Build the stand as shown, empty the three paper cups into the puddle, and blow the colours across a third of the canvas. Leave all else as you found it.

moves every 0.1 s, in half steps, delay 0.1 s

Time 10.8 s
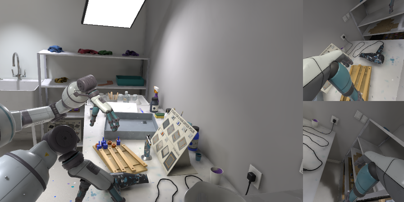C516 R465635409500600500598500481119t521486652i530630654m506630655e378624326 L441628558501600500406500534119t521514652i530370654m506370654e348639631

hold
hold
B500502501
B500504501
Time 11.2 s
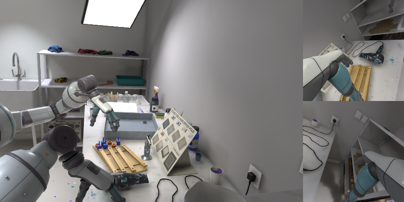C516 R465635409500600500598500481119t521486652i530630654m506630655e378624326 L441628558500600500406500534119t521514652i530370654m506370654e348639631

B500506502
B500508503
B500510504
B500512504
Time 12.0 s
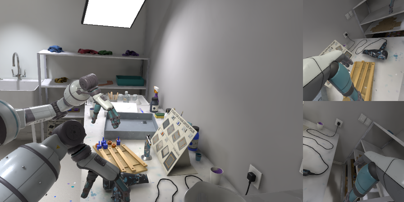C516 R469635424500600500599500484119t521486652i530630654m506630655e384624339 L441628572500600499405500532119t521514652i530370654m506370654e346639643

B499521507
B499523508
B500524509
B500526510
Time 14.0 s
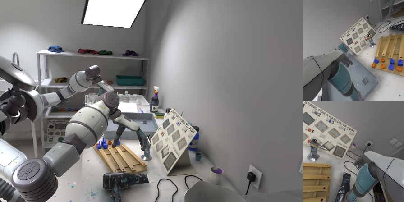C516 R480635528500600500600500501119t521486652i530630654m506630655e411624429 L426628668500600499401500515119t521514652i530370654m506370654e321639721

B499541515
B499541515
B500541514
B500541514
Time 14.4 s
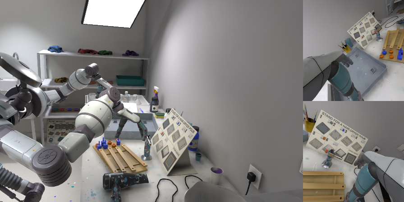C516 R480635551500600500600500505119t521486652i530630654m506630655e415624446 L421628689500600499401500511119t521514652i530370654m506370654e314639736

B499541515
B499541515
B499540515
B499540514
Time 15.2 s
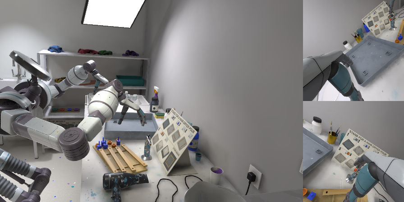C516 R477635602500600500599500514119t521486652i530630654m506630655e421624492 L406628735500600499400500502119t521514652i530370654m506370654e296639772

B500536512
B500535512
B499534512
B499533512
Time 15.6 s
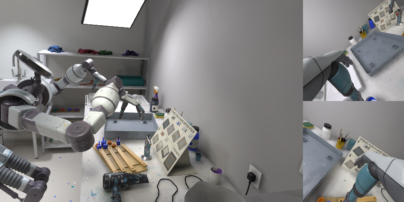C516 R474635624500600500598500518119t521486652i530630654m506630655e422624513 L398628755500600499400500498119t521514652i530370654m506370654e287639788

B500531512
B500530511
B500528510
B499527509
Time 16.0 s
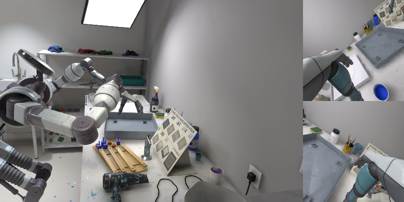C516 R471635644500600500598500521119t521486652i530630654m506630655e423624532 L391628772500600499400500495119t521514652i530370654m506370654e278639801

B499525509
B500524509
B500522508
B500521507
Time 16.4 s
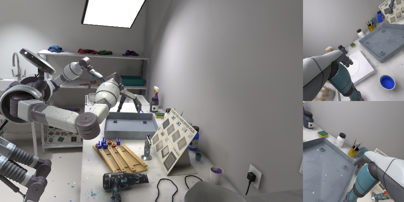C516 R468635660500600500597500524119t521486652i530630654m506630655e423624546 L384628785500600499400500492119t521514652i530370654m506370654e270639812

B500519507
B500517506
B500515506
B500513505
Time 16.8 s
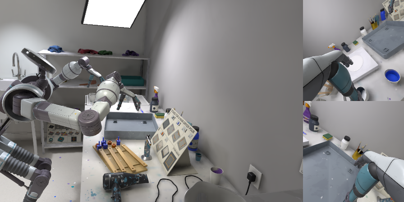C516 R465635672500600500597500526119t521486652i530630654m506630655e423624560 L379628796500600499400500490119t521514652i530370654m506370654e264639821

B500511504
B500509503
B500507503
B500506502
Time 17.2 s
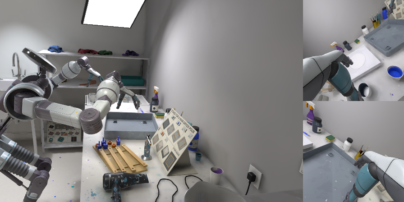C516 R464635678500600500596500527119t521486652i530630654m506630655e423624564 L377628801500600499401500489119t521514652i530370654m506370654e261639824

hold
hold
hold
hold
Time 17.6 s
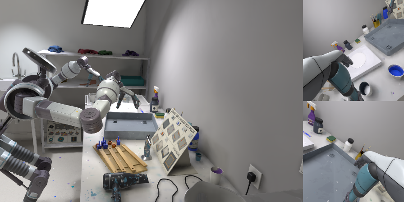C516 R464635679500600500596500527119t521486652i530630654m506630655e423624566 L376628802500600499401500489119t521514652i530370654m506370654e260639826

hold
hold
R498506490t500501500i500499500m500499500
R497512478500502500500t500504501i500496501m500495500
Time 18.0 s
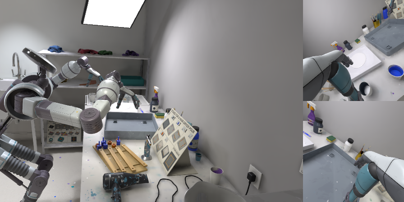C516 R464635679500600500596500527119t521486652i530630654m506630655e423624566 L376628802500600499401500489119t521514652i530370654m506370654e260639826

R495516466t500508501i500492501m500492500
R494520460500502500500t500510501i500490501m500490500
R493522458500502500500t500511500i500489500m500489500
R493524458500504500500t500511500i500490500m500489500
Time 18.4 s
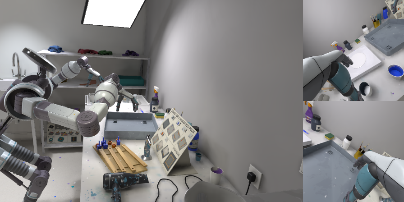C516 R463639672500600500597500525104t522496653i530619655m506621654e420626560 L376628802500600499401500489119t521514652i530370654m506370654e260639826

R495522456t500511500i500490500m500489500
R493524457500502500500t500511500i500490500m500489500
R493524457500504500500t500511500i500489500m500489500e474504454
R493524457t500511500i500490500m500488500
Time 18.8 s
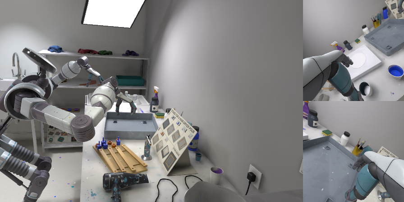C516 R461645661501600500597499523074t522511653i530605655m506605654e414629548 L376628802500600499401500489119t521514652i530370654m506370654e260639826

R493522458t500510500i500489500m500488500
R493524458498504500500t500510500i500489500m500488500
R495522458t500509500i500489500m500489500
R493524457500504502500t500509500i500494500m500495500
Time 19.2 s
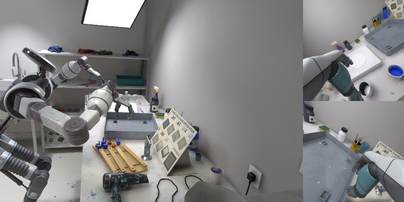C516 R460649653501600500598499521051t522521653i530593655m506592655e410630542 L376628802500600499401500489119t521514652i530370654m506370654e260639826

R493524457t500508500i500494500m500495500
R495522456500502500500t500503499i500495499
R493522458500502500500t501517496i500485497m500491498
R493522458500504500500t499500500i500499500m500499500
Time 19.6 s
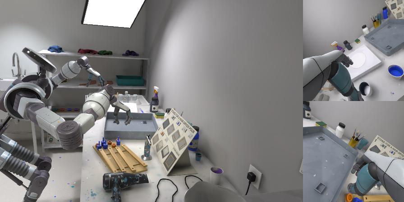C516 R458654643500600500598500519032t522532652i530583654m506585654e401632531 L376628802500600499401500489119t521514652i530370654m506370654e260639826

R493524457t500504500i500498500m500498500
R493524457500502500500t499494502i500507501m500503501e466494462
R493522457500504500500t500497501e466492464
R493522458e464494465
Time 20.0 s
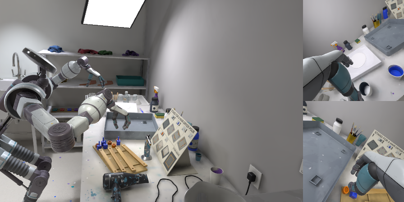C516 R457659635501600500599499517030t521533653i530583654m506584654e395632524 L376628802500600499401500489119t521514652i530370654m506370654e260639826

R493522458500502500500
R493526458500502500500
R496528462500504500500
R495532468
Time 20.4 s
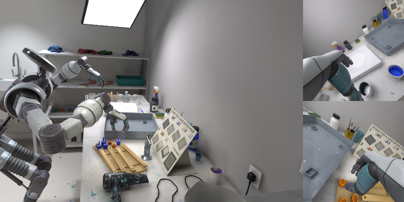C516 R455664626501600500599499515034t521531653i530585654m506585654e387631517 L376628802500600499401500489119t521514652i530370654m506370654e260639826

R498532482
R499528496
R500516500
hold
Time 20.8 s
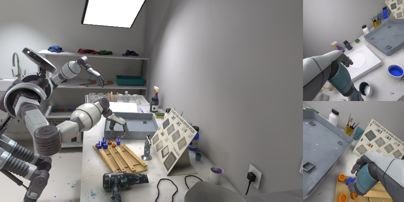C516 R455670623501600500599500514034t521531653i530585654m506585654e383632513 L376628802500600499401500489119t521514652i530370654m506370654e260639826

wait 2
R500502498
R497504496500498500500
R497510496
R500516500
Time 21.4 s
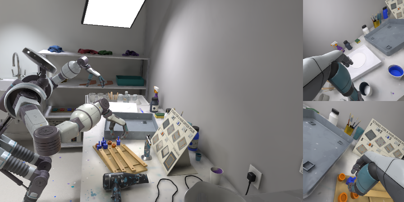C516 R455671622501600500599499514034t521531653i530585654m506585654e382632513 L376628802500600499401500489119t521514652i530370654m506370654e260639826

R500526500
R500528500
R500520500
hold
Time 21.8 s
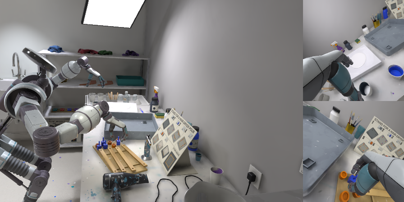C516 R455676622501600500599499515034t521531653i530585654m506585654e381634512 L376628802500600499401500489119t521514652i530370654m506370654e260639826

hold
hold
Rt500504500i500498500m500497500
Rt500506500i500496500m500495500
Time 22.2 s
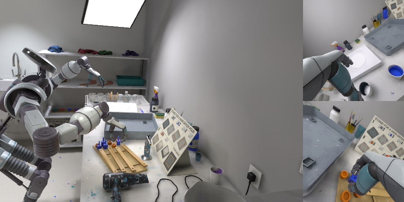C516 R455677622501600500599499515034t521531653i530585654m506585654e381634512 L376628802500600499401500489119t521514652i530370654m506370654e260639826

Rm500495500
Rt500505500i500496500m500495500
Rt500504500i500496500m500495500
Rt500504500i500496500m500495500
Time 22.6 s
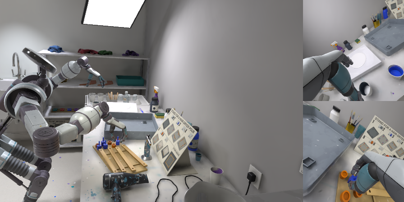C516 R455677622501600500599499515022t521537653i530581654m506579655e381634512 L376628802500600499401500489119t521514652i530370654m506370654e260639826

Rt500501500i500501500m500499500
Rt501511496i500495498m500497498
Rt502522493i500488496m500494497
Rt503528489i500482494m500491495
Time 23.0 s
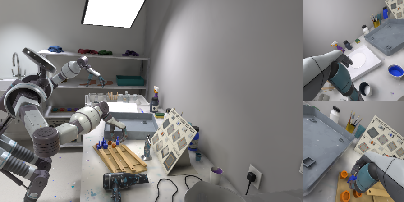C516 R455677622501600500599499515019t522539653i530580654m506578655e381634512 L376628802500600499401500489119t521514652i530370654m506370654e260639826

R500486500t502526490
R500464500i499482494m501490496
R498438509t500517494i499491497e514482507
R494420522t499512497i499494499m501490497e529480521
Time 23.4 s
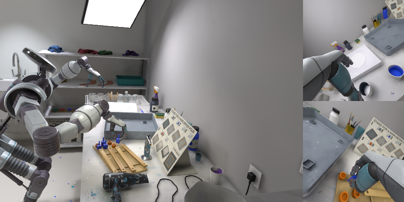C516 R455672622501600500599499515011t523545651i530574653m505579654e382633513 L376628802500600499401500489119t521514652i530370654m506370654e260639826

R491422545t499514496i499493498m501489496e549488541
R488446572e568502559
R484472591t500518494i499492497e577510576
R482490600t499515495i499494498e576514582
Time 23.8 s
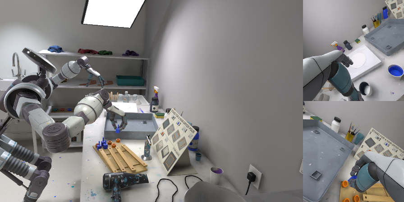C516 R452657636501600500599499515012t523544652i530574653m505578654e395632524 L376628802500600500401500489119t521514652i530370654m506370654e260638826

R482498602500502500500t499518493i499492497m501489495e573514587
R480502600t499520492i499490496m502488495e571514594
R480500600t500522492i500489496m502487495e565512597
R481500602t499523492i500488496m502486495e560508600
